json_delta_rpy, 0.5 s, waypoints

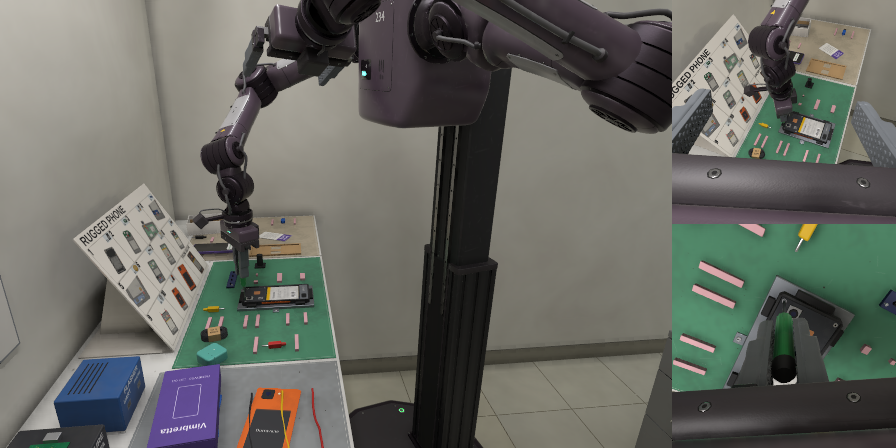R 422 -109 102, 1 0 -100, 32 -95 0, 14. L 352 175 557, 15 -88 -45, -99 -11 -13, 110. Base. Camera 504 862 562, -30 -89 -34, -95 32 0

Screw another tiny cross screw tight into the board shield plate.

{"right": {"position": {"x": 0.8, "y": -1.9, "z": -1.6}, "rotation": {"roll": 0.2, "pitch": 0.4, "yaw": -60.9}, "grip": 0.00}, "left": {"position": {"x": 0.1, "y": -0.6, "z": 0.1}, "rotation": {"roll": 0.1, "pitch": 0.0, "yaw": 0.0}}}
